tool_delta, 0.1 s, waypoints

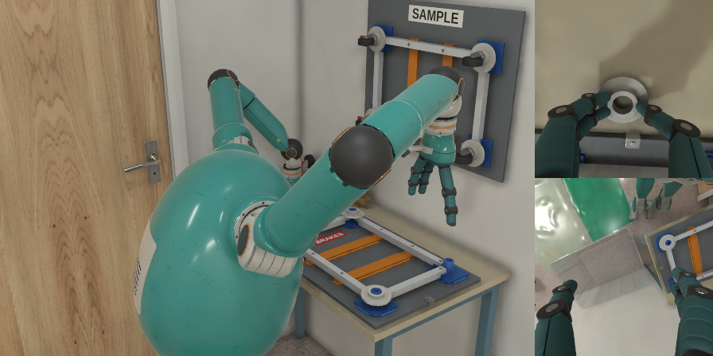R 313 500 1082, 0 100 0, -20 0 98, 126, tips 0 -75 146, 12 74 147, -12 74 147. L 57 868 1793, -1 100 0, 84 1 55, 34, tips 0 25 145, 12 -26 146, -12 -25 146. Base. Camera 1691, -1 38 93, 100 3 0

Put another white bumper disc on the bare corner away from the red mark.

R500500500500500500500 L500500500499499501484t500482493i500515496m500515496 B500500500
